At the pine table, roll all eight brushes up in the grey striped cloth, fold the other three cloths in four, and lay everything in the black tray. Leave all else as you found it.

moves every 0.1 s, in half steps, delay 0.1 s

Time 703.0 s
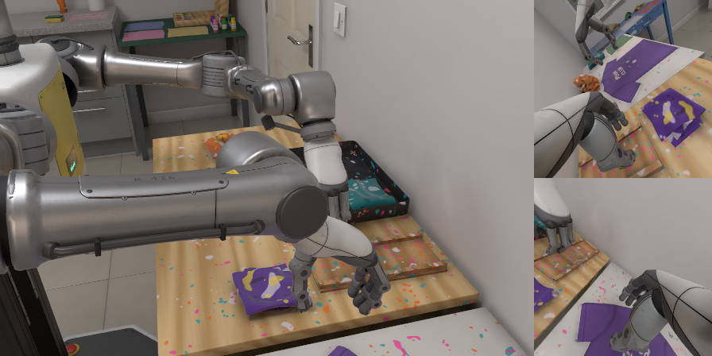C530 R514610364492600499597508522059t512513634i525588635m507588635r489589631e420542317 L516624428500599510478490597043t514479634i525420635m506419635r489419631e467582522

L449512435496500501500e495508463
L456512448496500501500
L460514458496500501500
L468518470496500501500
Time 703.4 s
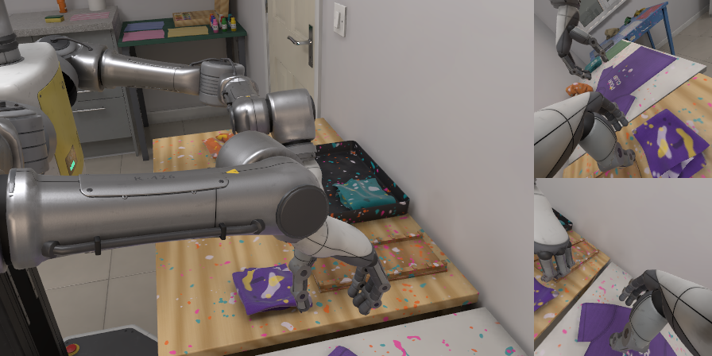C530 R514610364492600499597508522059t512513634i525588635m507588635r489589631e420542317 L506627413499600508478492597042t514478634i525420635m506420635r489420631e467584514

L471522475
L475526480497500500500
L475532480
L478534483499500501500
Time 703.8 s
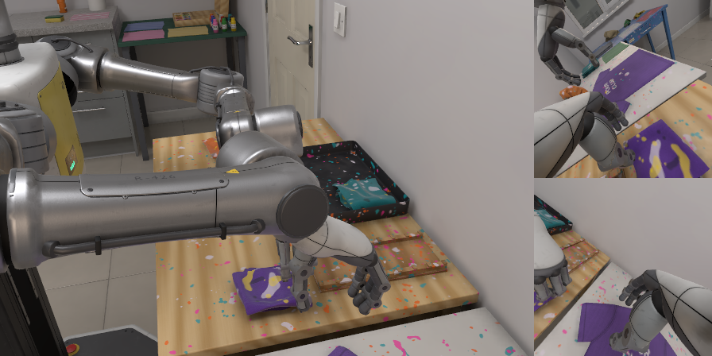C530 R514610364492600499597508522059t512513634i525588635m507588635r489589631e420542317 L500632407498600506478494597042t514478634i525420635m506420635r489420631e466588511

L482534487
L486534491499500501500
L490530496497500500500
L493528498
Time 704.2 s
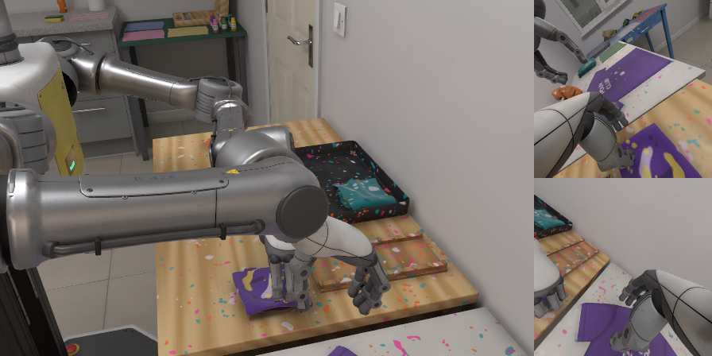C530 R514610364492600499597508522059t512513634i525588635m507588635r489589631e420542317 L497640404497600505478494597042t514478634i525420635m506420635r489420631e464593509

L496526501
L497524503
L497524503
L499522501e499502496
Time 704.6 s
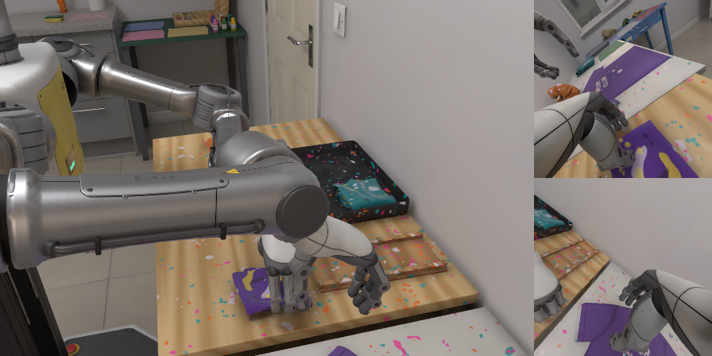C530 R514610364492600499597508522059t512513634i525588635m507588635r489589631e420542317 L496646403497600504478495597042t514478634i525420635m506420635r489420631e463598509

L499518501e502492496
L499512501e504484496
L496508501e504486496
L497504503
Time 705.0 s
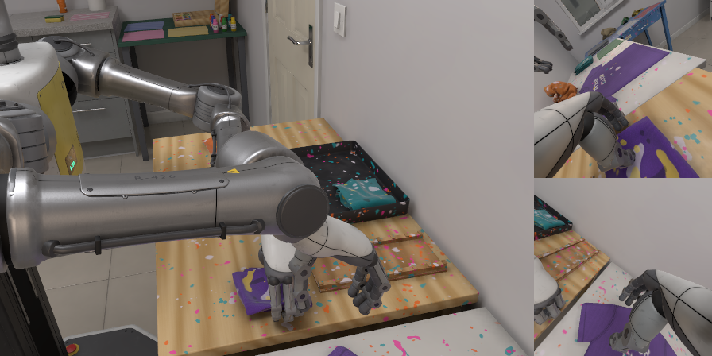C530 R514610364492600499597508522059t512513634i525588635m507588635r489589631e420542317 L496650403497600504478495597042t514478634i525420635m506420635r489420631e464596509

hold
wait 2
Lt500499500i500501500r500502500
L497498503t500495499i500503499m500502499r500506500
L497498506503500500500t500499500i500501500m500502500r500501500
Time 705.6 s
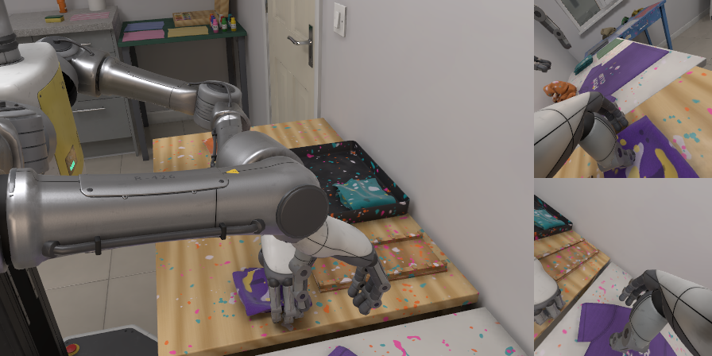C530 R514610364492600499597508522059t512513634i525588635m507588635r489589631e420542317 L496651403497600504478495597042t514478634i525420635m506420635r489420631e464596509

L497498506t500497500i500504500m500505500r500503500
L497498506t500500501i500499500m500499500r500502500
Lt500494500i500503500m500501500r500504500
L497498506t500499500m500502500
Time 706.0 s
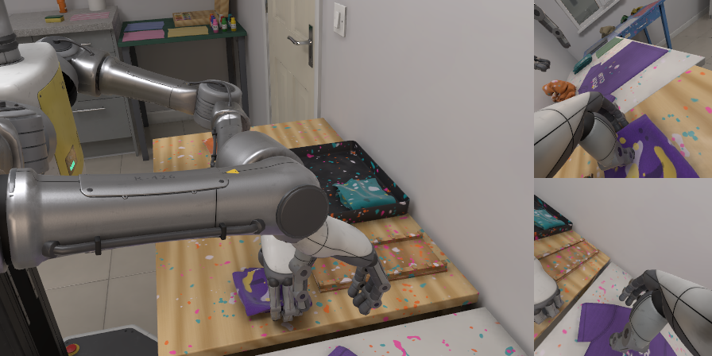C530 R514610364492600499597508522059t512513634i525588635m507588635r489589631e420542317 L496651404497600505478494597036t514475634i525423635m506423635r489424631e464595509

L497498506t501496500i500504500m500504500r500503500
L497498506i500504500m500505500
L496498504501500501500t501496500i500504500m500505500r500503500
L496498504i500504500m500505500
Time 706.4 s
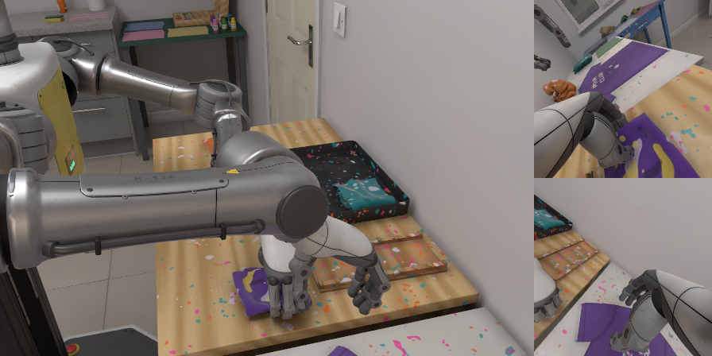C530 R514610364492600499597508522059t512513634i525588635m507588635r489589631e420542317 L496651405497600505478494597029t515472634i525426635m506426635r489428631e464595510

L496496504t500496499i500501500m500501500r500504500
L497498506501500499500t501491498i500504499m500501499r500504500
L497498506t501488497i499505499m500502499
L497498506t500491498
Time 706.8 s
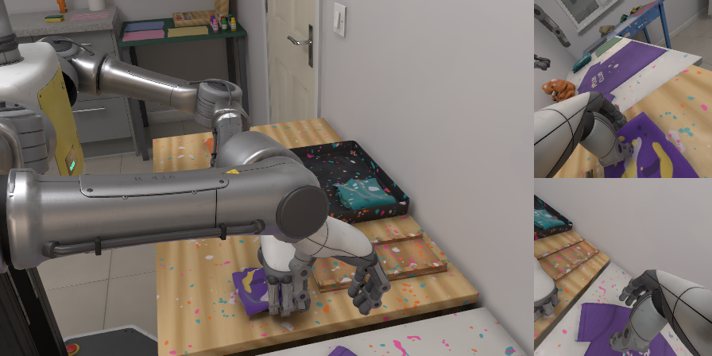C530 R514610364492600499597508522059t512513634i525588635m507588635r489589631e420542317 L495651406497600507478493597021t516467633i525430635m506429635r489432632e464595511

Lt500495499r500501500
L497498506501500501500t499497500i500502500m500502500r500502500
Lt499498499i500502499
L497498506t499497499i500503499m500502500r500502500
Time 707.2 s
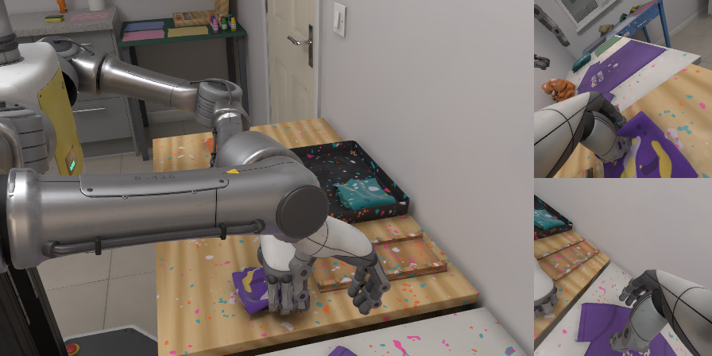C530 R514610364492600499597508522059t512513634i525588635m507588635r489589631e420542317 L495651406497600507478492597008t517458632i524434634m506432634r489434631e464595511

L497498506t499497500m500502500r500502500
L496498507t499498500
L497498506501500499500t499498500
Lt499498499i500502500m500502500r500502500
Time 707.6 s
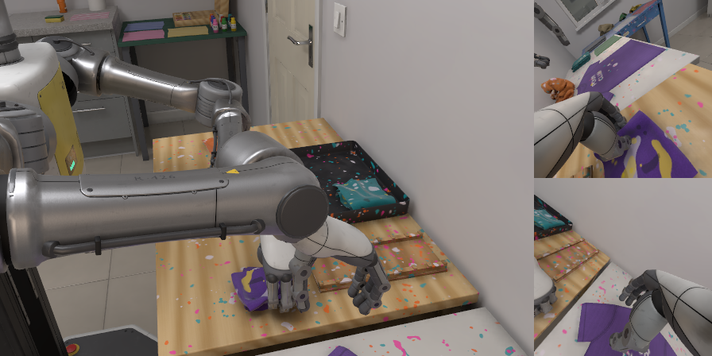C530 R514610364492600499597508522059t512513634i525588635m507588635r489589631e420542317 L495651407496600507478492597004t518456632i524437634m506434634r489436631e464595512

Lt499498499
Lt499498499i500503500
Lt499497499m500502499
L497498503t499497499
Lt499497499r500501500
Lt499497499
Lt499497499
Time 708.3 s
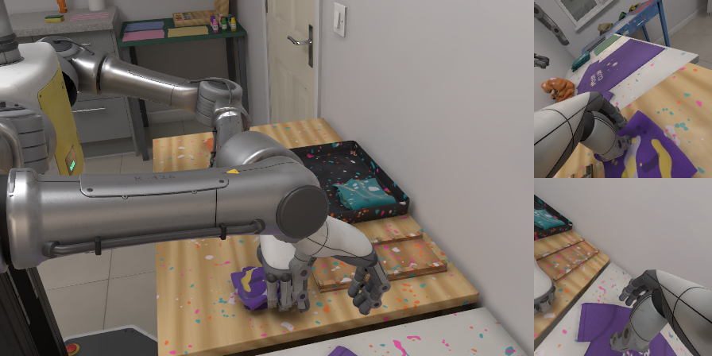C530 R514610364492600499597508522059t512513634i525588635m507588635r489589631e420542317 L495651408497600508478491597003t518456632i524438634m506435634r489439632e464595512

L497498503t499497499i500503499
Lt499496499
Lt499496499
Lt500496499m500502500
Lt500496499
Lt500496499
Lt500496499r500501500
L497492503t500496499
L497486503t500496498i499503499m500503499
L497480506t500496498
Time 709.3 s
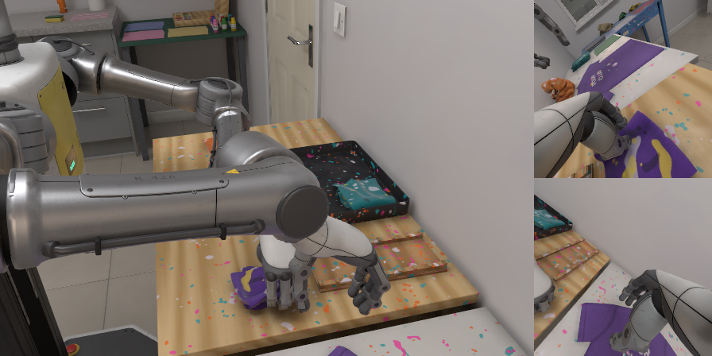C530 R514610364492600499597508522059t512513634i525588635m507588635r489589631e420542317 L495650408497600508478491597002t518456632i525438634m506436635r489440632e464594512

L496472507t500496498
L496466510t500495499
L497462511t500496499
L495458513501500499500t500496499
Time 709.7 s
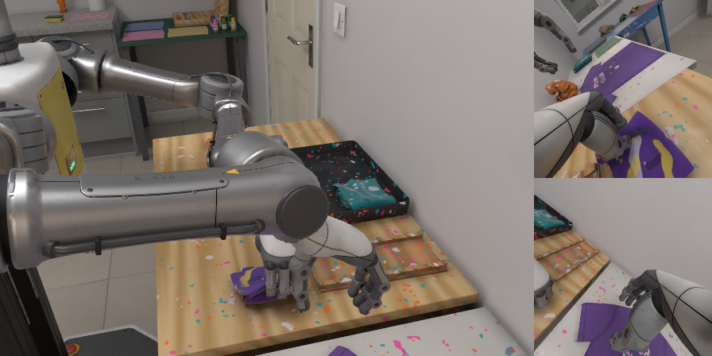C530 R514610364492600499597508522059t512513634i525588635m507588635r489589631e420542317 L495644409497600508478491597001t518455632i524438634m506437634r489440631e465592514

L495458513t500496499
L495458515t500496499
L495454518500500497500t500496499r500501500
L500448523t500495498i500504499
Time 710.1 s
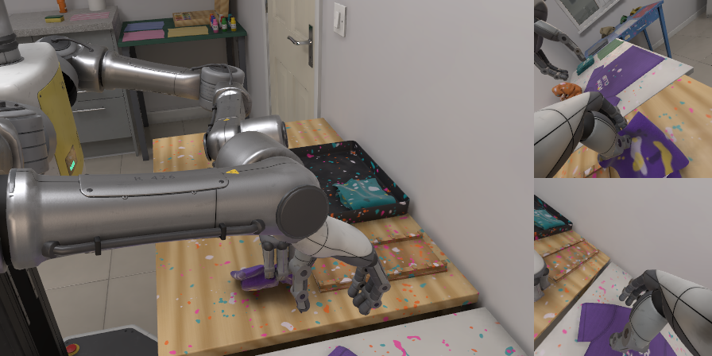C530 R514610364492600499597508522059t512513634i525588635m507588635r489589631e420542317 L494636412498600509478491597001t518455632i524438634m506437634r489440631e466587517

L499444525501502499500t500495498
L499442531t500495498
L499444534501500499500t500495498
L501446538t500495499
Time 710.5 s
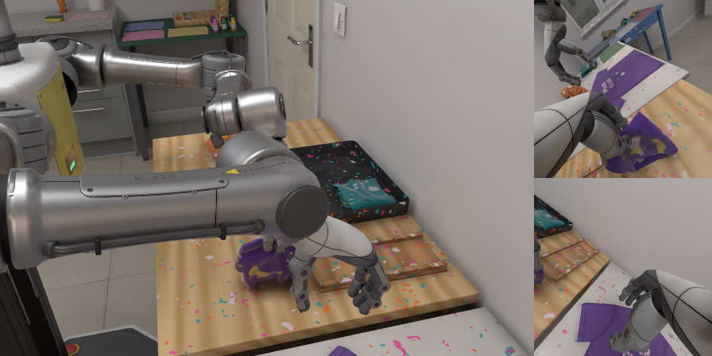C530 R514610364492600499597508522059t512513634i525588635m507588635r489589631e420542317 L495623419500600509478491597001t518455632i524438634m506437634r489441631e467579523

L501452538501500499500t500495499
L502460540504500499500t500495498e501468524
L503468544t500495498m500502499e499472528
L507476548501500499500t500495498m500503499r500501500
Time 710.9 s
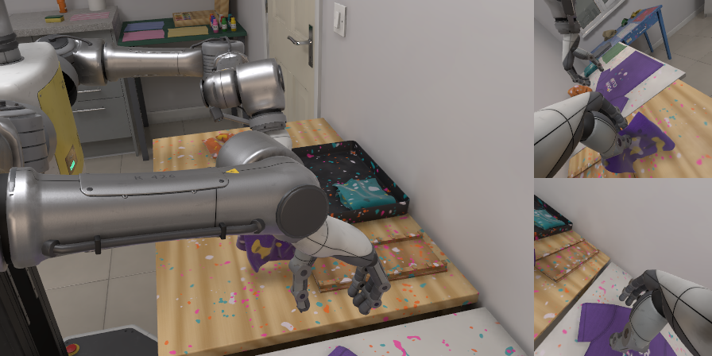C530 R514610364492600499597508522059t512513634i525588635m507588635r489589631e420542317 L495615426501599511478490597001t518455632i524438634m506437635r489441631e468575528

L509482553t500495498
L514486561503500500500t500495499
L520488567t500495498
L525488573503500500500t500495498
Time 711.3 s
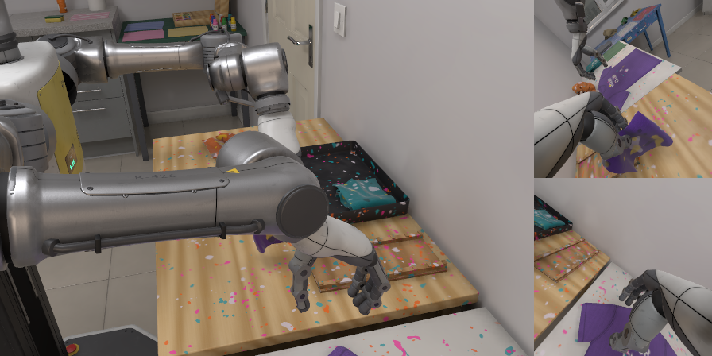C530 R514610364492600499597508522059t512513634i525588635m507588635r489589631e420541317 L499612439501599512478489597001t518455633i524438634m506437635r489442631e466572540

L528488578503500497500t500495498
L532488583t500495498
L534490584503502500500t500495498
L535490586503502500500t500495498
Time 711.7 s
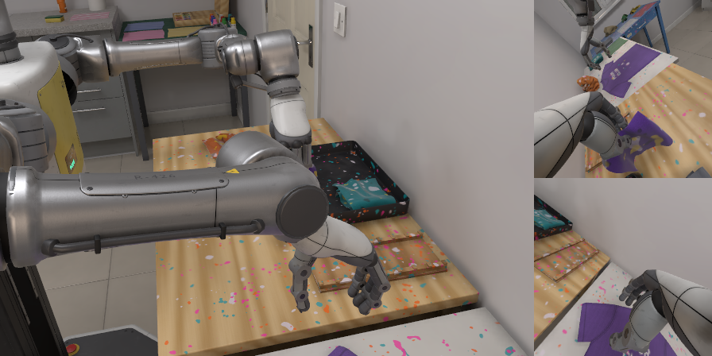C530 R514610364492600499597508522059t512513634i525588635m507588635r489589631e420541317 L505610454502599513478488597001t518455632i524438634m506437635r489442631e463571549

L535492586503500500500t500495498
L535494586504500499500t500494498
L535494583t500494498
L532494580504500499500t500494498
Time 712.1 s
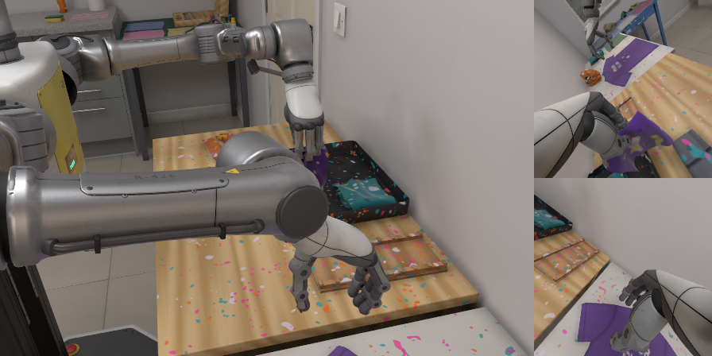C530 R514610364492600499597508522059t512513634i525588635m507588635r489589631e420541317 L513609474503599515479486597001t518455632i524438634m506438635r489442631e459571561

L531496576t500495498e488490528
L528498573503500500500t500495498
L529500574504500499500t500494498
L529504577504500499500t500494498
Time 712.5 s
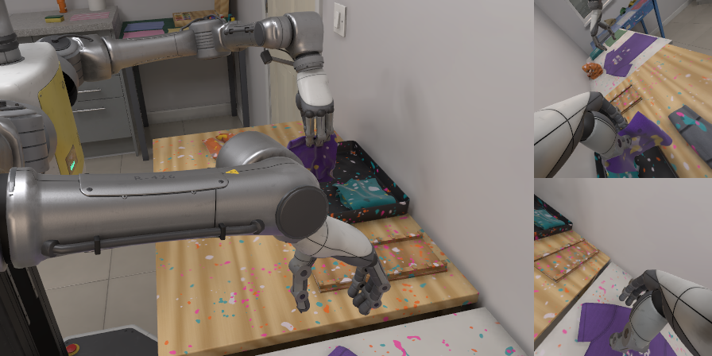C530 R514610364492600499597508522059t512513634i525588635m507588635r489589631e420542317 L519608488503599517479484596001t518456632i524438634m506438635r489442631e456569566

L531506578504500499500t500494498
L531508581504500499500t500494498
L532508580504500499500t500494498
L532510580504500499500t500494498
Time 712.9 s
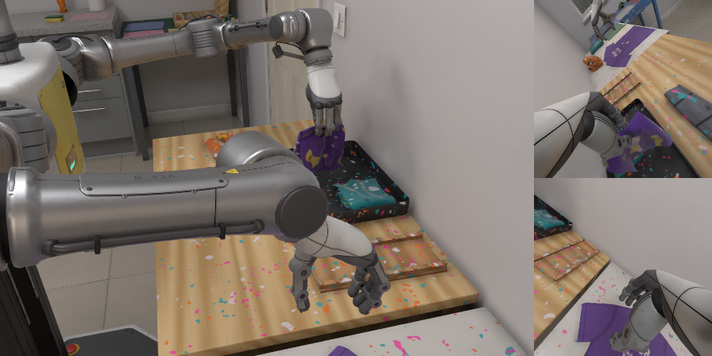C530 R514610364492600499597508522059t512513634i525588635m507588635r489589631e420542317 L526610505504598520479482596001t518455632i524438634m506438635r489442631e453570571

L531510578504500499500t500494498
L528512576506500500500t500494498
L527512571507500499500t500494498
L525510564t500494498e501494499
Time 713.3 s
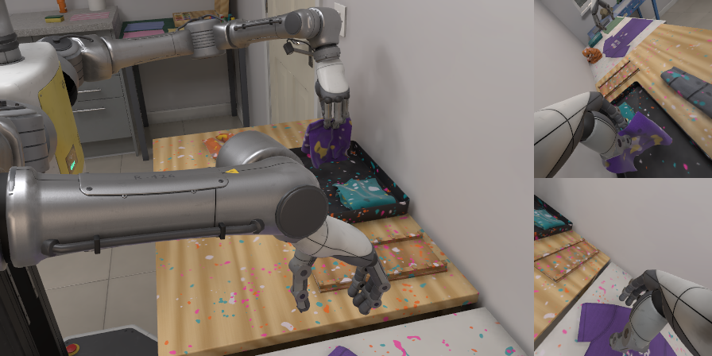C530 R514610364492600499597508522059t512513634i525588635m507588635r489589631e420542317 L533613521503597523479479595001t518455632i524438634m506438635r489442631e452571574

L523510558504500499500t500494498
L519508549t500494498
L513506540t500494498
L508502528501500499500t500494498
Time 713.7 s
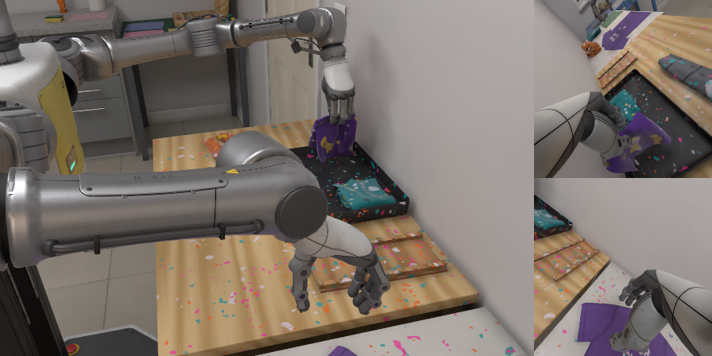C530 R514610364492600499597508522059t512513634i525588635m507588635r489589631e420542317 L538615534504597525479477595001t518455632i524438634m506438635r489442631e452570573

L504502518t500494498
L503500509501500499500t500494498
Lt500494498
L497498500501500499500t500494498
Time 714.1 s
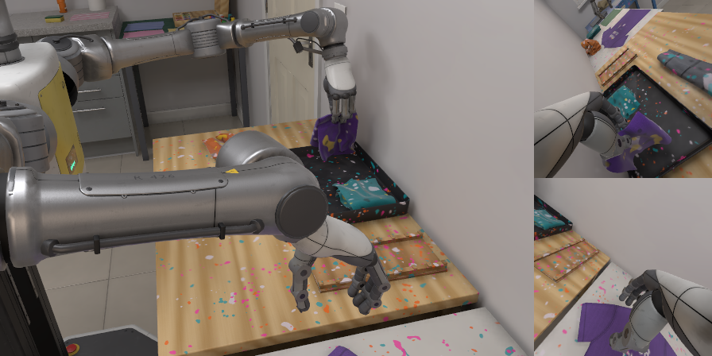C530 R514610364492600499597508522059t512513634i525588635m507588635r489589631e420542317 L539616536504597525479476595001t518455632i524438634m506438635r489442631e452570573

Lt500494498
Lt500495498
Lt500495498
Lt500494498
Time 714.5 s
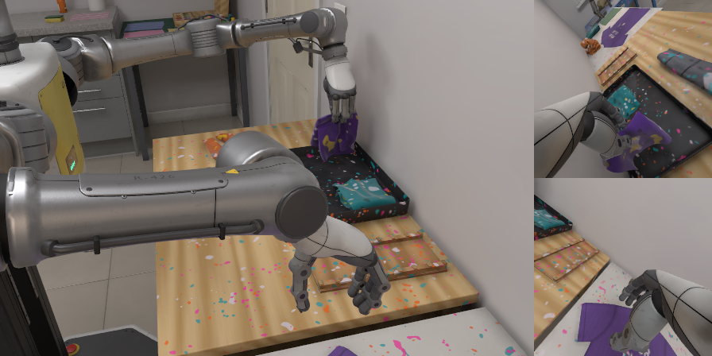C530 R514610364492600499597508522059t512513634i525588635m507588635r489589631e420542317 L539616536505596526479476595001t518456632i524438634m506438635r489442631e452570573

Lt500494498
L499502501503500500500t500494498
L501508501507500502500t500494498
L504518499511500503500t500494498
L504524499517500503500t500494498
L504528499517500503500t500494498
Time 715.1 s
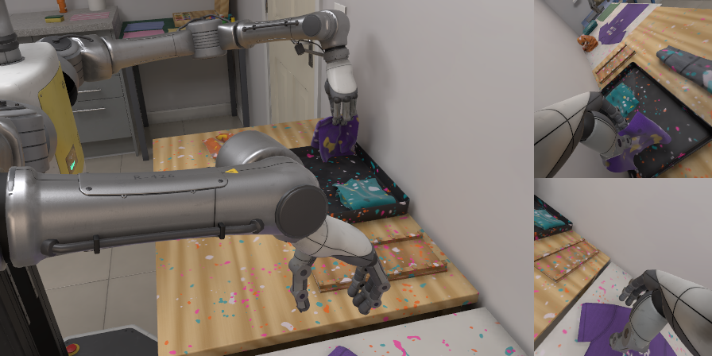C530 R514610364492600499597508522059t512513634i525588635m507588635r489589631e420542317 L540618536503595530479471593001t518455632i524438634m506438635r489442631e453571571

L503526497516500502500t500494498
L500524494513500502500t500494498
L499524490510500502500t500494498
L499524484507500502500t500494498
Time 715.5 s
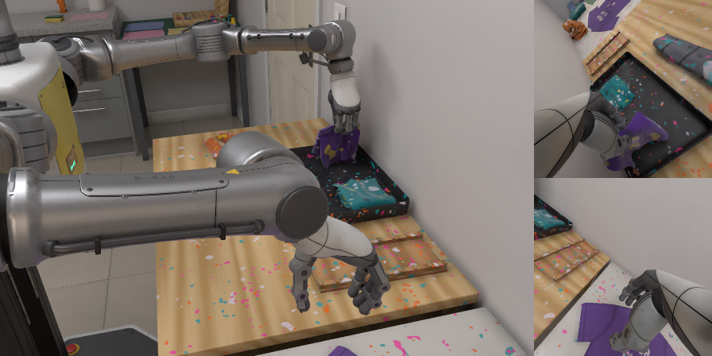C530 R514610364492600499597508522059t512513634i525588635m507588635r489589631e420542317 L541624536501591541480460589001t518455632i524438634m506438635r489442631e456572566

L500522480506500500500t500494498
L502520479t500494498
L502520479503500500500t500494498
L502518476t500494498
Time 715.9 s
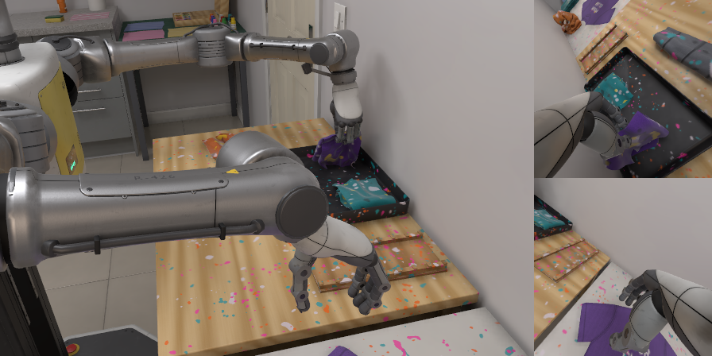C530 R514610364492600499597508522059t512513634i525588635m507588635r489589631e420542317 L542629532500589545480456588001t518455632i524438634m506438635r489442631e458574563

L503518475t500494498
L502518473501500499500t500494498
L502518473t500494498
L503516472t500494498
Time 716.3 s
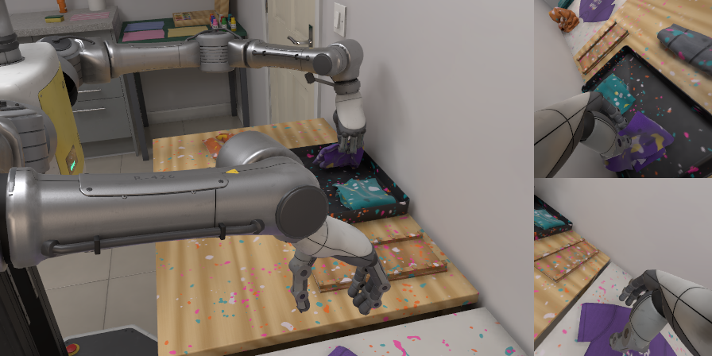C530 R514610364492600499597508522059t512513634i525588635m507588635r489589631e420542317 L543634526500589546480455587001t518455632i524438634m506438635r489442631e460577557

L503518472t500494498
L503518472t500494498
L503518472t500494498e512504466
L502516473t500494498
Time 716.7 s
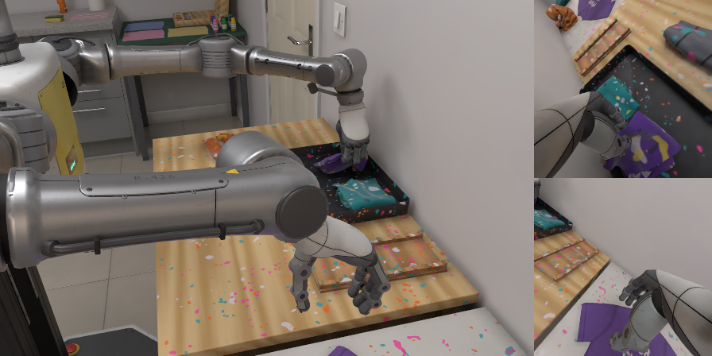C530 R514610364492600499597508522059t512513634i525588635m507588635r489589631e420542317 L544637520500589546480455587001t518455632i524438634m506438635r489442631e462579553

L503514475t500494498
L502512476t500494498
L502512476t500494498
L502510479t500494498
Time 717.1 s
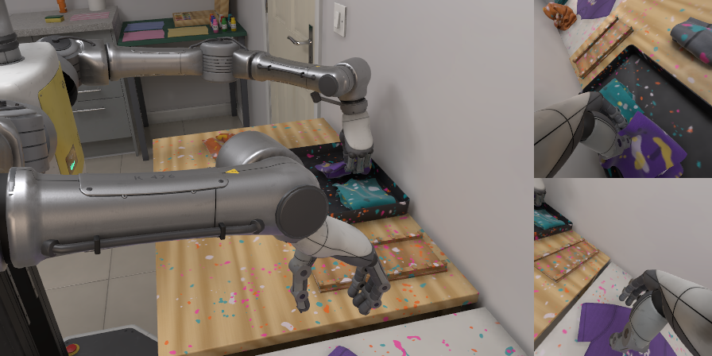C530 R514610364492600499597508522059t512513634i525588635m507588635r489589631e420542317 L546641515500589546480455587001t518455632i524438634m506438635r489442631e463579548

L500510480t500494498
L500506486t500494498
L499504490t500494498
Lt500495498
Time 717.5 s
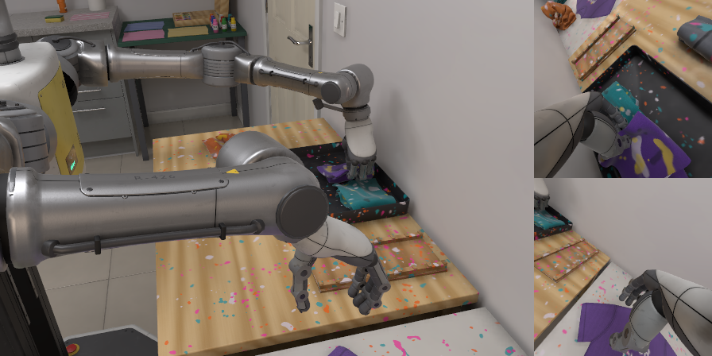C530 R514610364492600499597508522059t512513634i525588635m507588635r489589631e420542317 L547643510500589546480455587001t518455632i524438634m506438635r489442631e464581544

L497498500t500495498
Lt500494498
Lt500494498
Lt500494498
Lt500494498
L497498500t500495498
Lt500498500i500502500m500501500r500498500
L496496498t499504501i500499500m500499500r500495500
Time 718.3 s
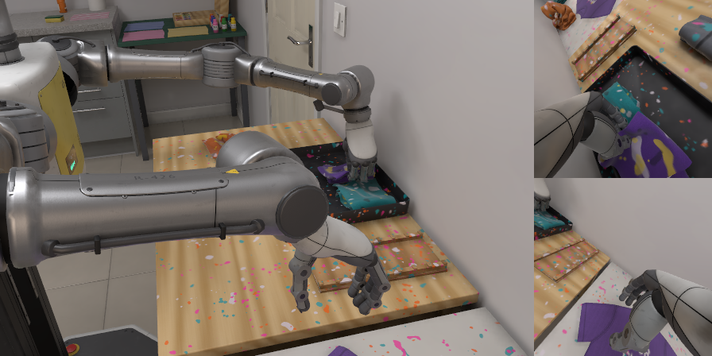C530 R514610364492600499597508522059t512513634i525588635m507588635r489589631e420542317 L547644509500589546480455587001t518455632i524438634m506438635r489442631e465581543

L496494498t498511502i500494501m500495501r500492500
L497494497t499508502i500497501m500498501r500495500
L497496497t499508501i500495501m500496501r500494500
L497496497t500502500i500499500m500499500r500498500
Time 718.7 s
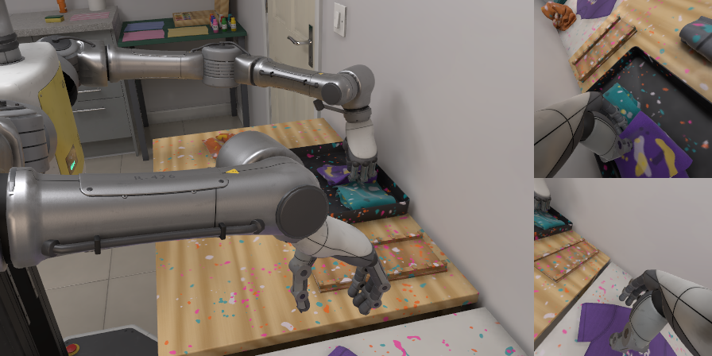C530 R514610364492600499597508522059t512513634i525588635m507588635r489589631e420542317 L547643509500589546480455587013t516464634i525434635m507434635r489435631e465581542

L499494496500502500500t499504500i500496500m500496500r500495500
L499492496t500500499i501500500m500500499r499500500
L499492496t500503500i500497500m500497500r500497500
L497492494t500501500i500499500m500499500r500499500
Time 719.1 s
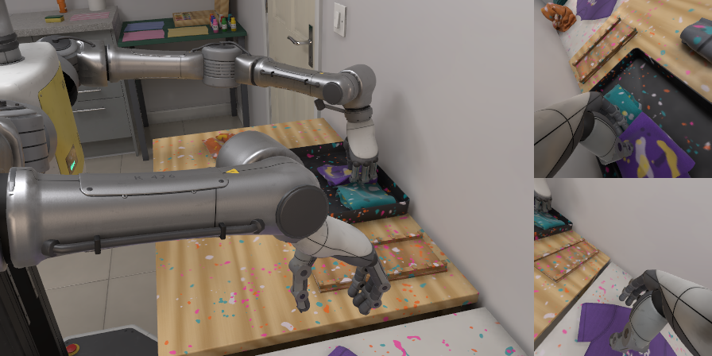C530 R514610364492600499597508522059t512513634i525588635m507588635r489589631e420542317 L547642508501589546481455587019t516467634i525432636m507432635r489431631e465580541

L497490494t499504500i500496500m500495500r500496500
L499488493497500500500t500501500i500499500m500499500r500499500
L497482491t499504500i500496500m500496500r500496500
L497478491496500498500t500501500i500499500m500499500r500499500
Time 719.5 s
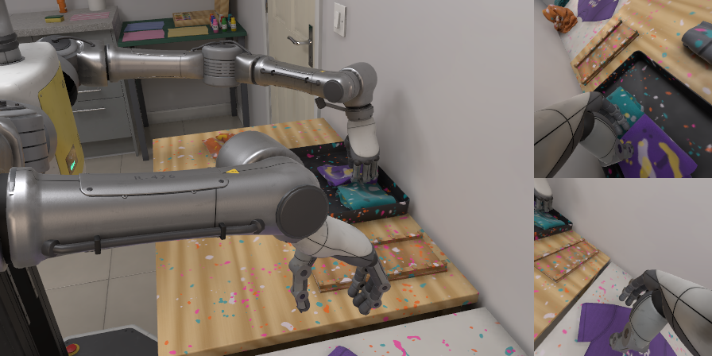C530 R514610364492600499597508522059t512513634i525588635m507588635r489589631e420542317 L548641506501589545481456588024t515470634i525429636m507429635r489428631e465579540

L499476493493500498500t499505500i500496500m500496500r500496500
L497476491492500500500t500501500i500499500m500499500r500499500
L496472490490500498500t499504500i500496500m500496500r500496500
L493468490489500497500t500501500i500499500m500499500r500499500
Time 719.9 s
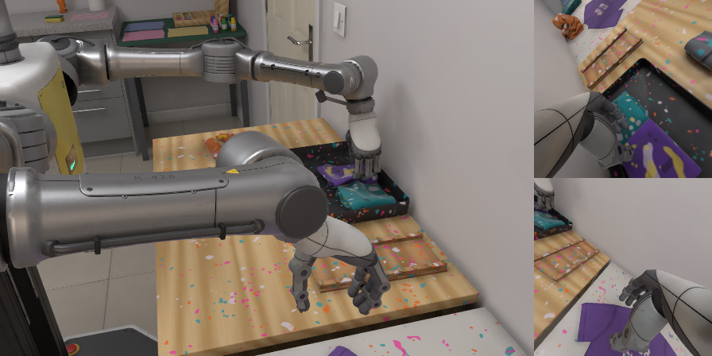C530 R514610364492600499597508522059t512513634i525588635m507588635r489589631e420542317 L548636504501591542481459589031t515473634i525426636m507426635r489425631e465578541

L489464491485498495500t499504500i500496500m500496500r500496500
L487462493482498495500t500501500i500499500m500499500r500499500
L487470495484500498500t499504500i500496500m500496500r500496500
L489478497489500500500t499506500i500494500m500494500r500494500
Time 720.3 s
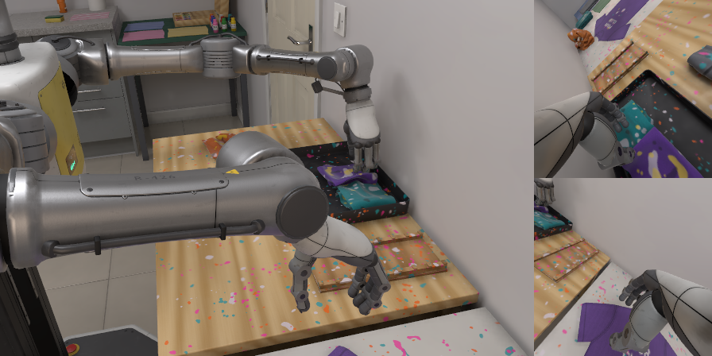C530 R514610364492600499597508522059t512513634i525588635m507588635r489589631e420542317 L547630501504595532479469593037t514476634i525423636m507423635r489422632e464577547

L493488498t499506500i500494500
L497494500497500500500e502492496
L497498500
hold
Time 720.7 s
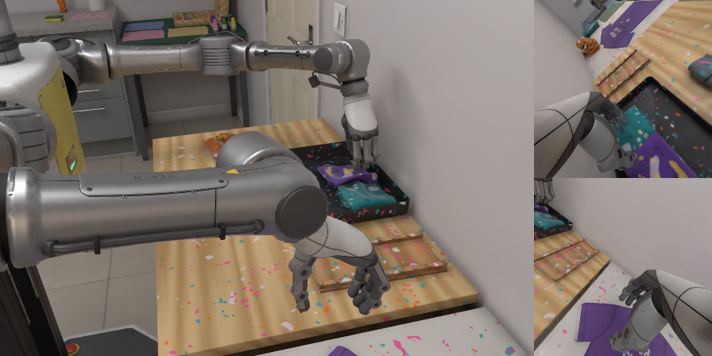C530 R514610364492600499597508522059t512513634i525588635m507588635r489589631e420542317 L546627500504596527479474594048t513481634i525417636m507417635r489416632e463576549

L494498503t500499500i500501500m500501500r500501500
L490492510
L481486518497500500500
L470478529496500501500
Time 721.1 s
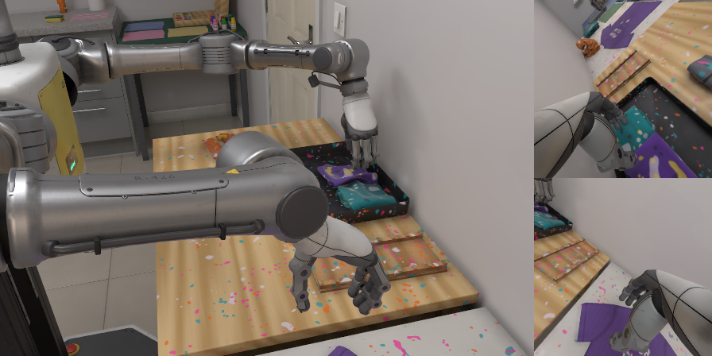C530 R514610364492600499597508522059t512513634i525588635m507588635r489589631e420542317 L545627501504596527479474594047t513481634i525417636m507417635r489417632e463575551

L461472537493500501500
L455474546493498501500
L451482550494498503500
L448490550494498503500
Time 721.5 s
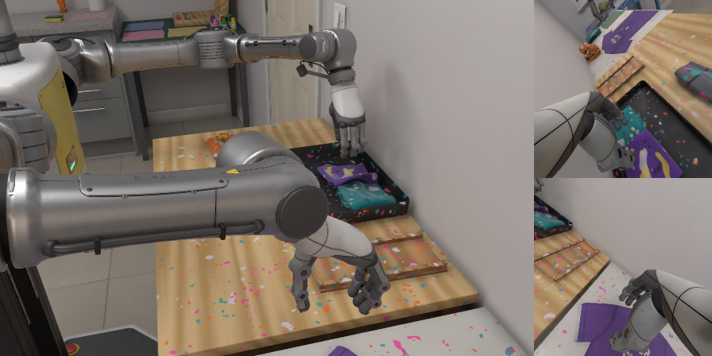C530 R514610364492600499597508522059t512513634i525588635m507588635r489589631e420542317 L538622508504597523479478595047t513481634i525417636m507418635r489417632e458575563

L442498550493498504500i500501500
L435500557493498504500
L426500562494498503500e446504574
L422502566494496503500
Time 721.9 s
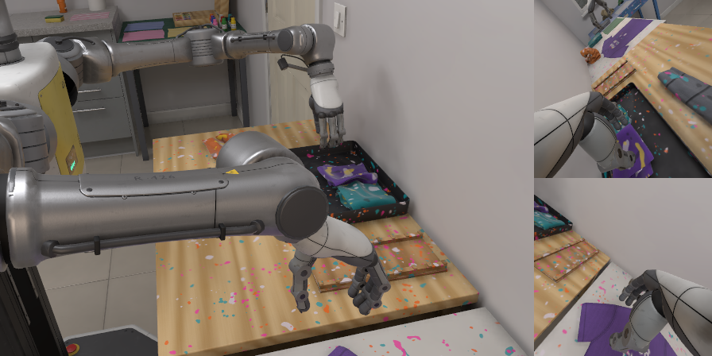C530 R514610364492600499597508522059t512513634i525588635m507588635r489589631e420542317 L526621518502598519478482596046t513481634i525418636m507418635r489417632e448577578

L418502568493496504500t500499500i500501500r500501500
L414502569493496504500m500501500
L411506572496496504500
L412506570496494504500
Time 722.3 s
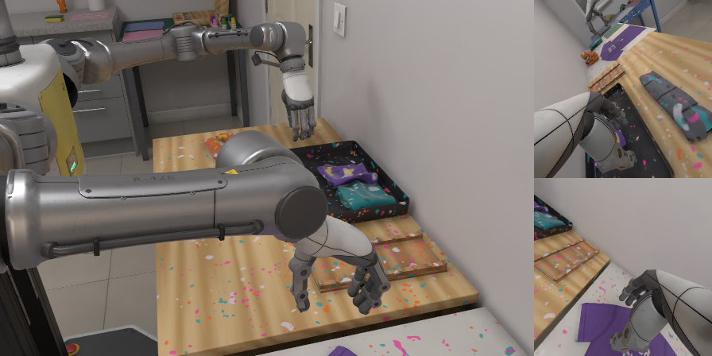C530 R514610364492600499597508522059t512513634i525588635m507588635r489589631e420543317 L509622531501599515475486596045t514480634i525419636m507418635r489418632e432578595

L414506566494494503500m500501500r500501500
L418506562493496504500e410488550
L422508558494496503500e419480539
L430508551494496503500
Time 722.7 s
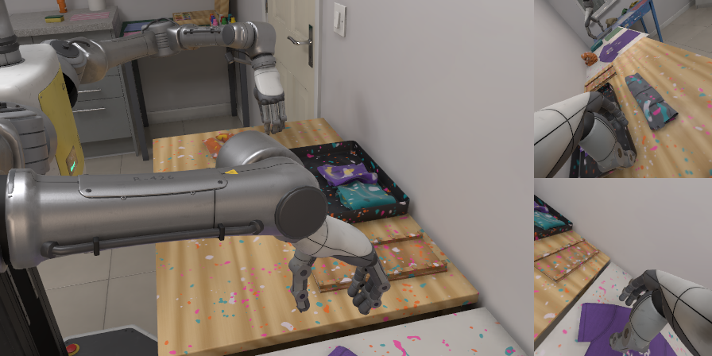C530 R514610364492600499597508522059t512513634i525588635m507588635r489589631e420542317 L489623546499599511472490595044t514480634i525419636m507419635r489419632e407575609

L434512544496496504500t500499500
L443514538497496503500
L446522533496498501500i500501500
L446532530496498501500
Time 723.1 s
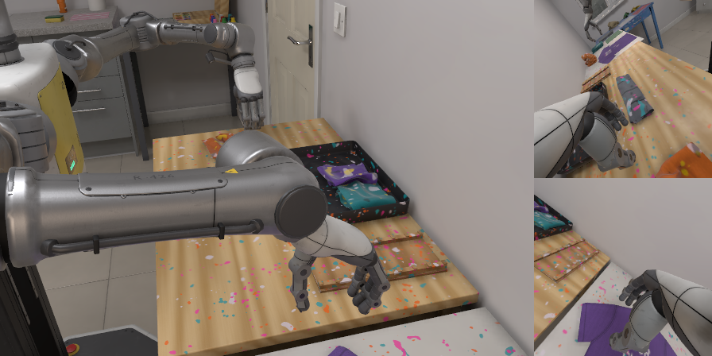C530 R514610364492600499597508522059t512513634i525588635m507588635r489589631e420542317 L477625553498600508469492595044t514479634i525419636m507419635r489419632e396572613

L448538530496496501500
L453542526
L460540522499498501500r500501500
L470532515499498501500t500499500m500501500
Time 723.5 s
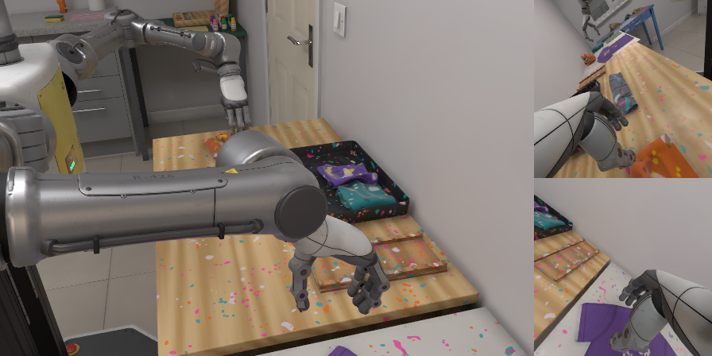C530 R514610364492600499597508522059t512513634i525588635m507588635r489589631e420542317 L467633559497600505467494594043t514479634i525420636m507419635r489419632e383571616

L480520511
L489510505
hold
hold
